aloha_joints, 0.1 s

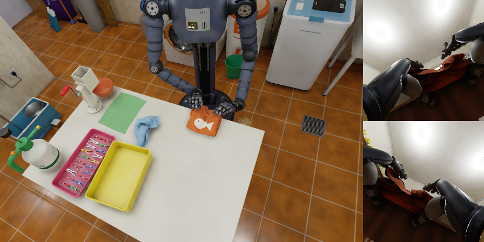R joints 21 11 -92 67 -101 -93 123, 446 20 879, 99 10 -9, 8 5 100, 93, tips 15 -8 124, 20 97 127, 4 102 125, -13 103 121, -28 101 104. L joints -6 13 -15 71 -11 65 22, 474 121 880, 82 -57 -8, -4 8 -100, 95, tips 15 8 124, 21 -102 125, 4 -102 125, -13 -102 121, -28 -100 105. Torso joints 776. Base. Camera 1117 149 1879, -51 -18 -84, -15 98 -12
[-0.102, 0.233, -0.261, 1.241, -0.193, 1.128, 0.390, 0.99, 0.015, 0.008, 0.124, 0.021, -0.102, 0.125, 0.004, -0.102, 0.125, -0.013, -0.102, 0.121, -0.028, -0.100, 0.105, 0.375, 0.186, -1.614, 1.177, -1.770, -1.623, 2.151, 0.97, 0.015, -0.008, 0.124, 0.020, 0.097, 0.127, 0.004, 0.102, 0.125, -0.013, 0.103, 0.121, -0.028, 0.101, 0.104, 0.776, 0.000, 0.000, 0.000]

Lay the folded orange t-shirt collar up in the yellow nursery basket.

[-0.114, 0.233, -0.256, 1.262, -0.191, 1.115, 0.386, 0.99, 0.015, 0.008, 0.125, 0.021, -0.102, 0.125, 0.004, -0.102, 0.125, -0.013, -0.103, 0.121, -0.027, -0.101, 0.104, 0.375, 0.191, -1.614, 1.194, -1.771, -1.621, 2.140, 0.97, 0.015, -0.008, 0.124, 0.021, 0.101, 0.125, 0.004, 0.102, 0.125, -0.013, 0.102, 0.121, -0.028, 0.101, 0.104, 0.776, 0.000, 0.000, 0.000]
